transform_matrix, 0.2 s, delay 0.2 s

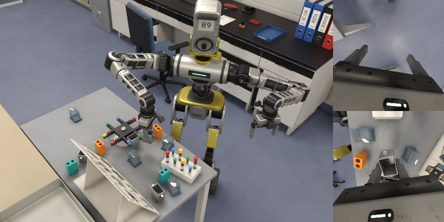R 423 -186 143, 1 0 -100, 99 -11 1, 39. L 299 370 173, 0 0 -100, -46 89 0, 110. Base. Camera 1452 187 1202, -74 -20 -64, -27 96 2
right matrix: 0.108 0.994 0.005 0.423 0.994 -0.108 -0.002 -0.186 -0.001 0.005 -1.000 0.143; gripper: 0.039
left matrix: -0.887 -0.461 0.002 0.299 -0.461 0.887 -0.002 0.370 -0.001 -0.002 -1.000 0.173; gripper: 0.110
base: 0.000 0.000 0.000

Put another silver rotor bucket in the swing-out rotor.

right matrix: 0.345 0.939 0.002 0.355 0.939 -0.345 -0.003 -0.249 -0.002 0.003 -1.000 0.155; gripper: 0.033
left matrix: -0.887 -0.461 0.002 0.299 -0.461 0.887 -0.001 0.370 -0.002 -0.002 -1.000 0.173
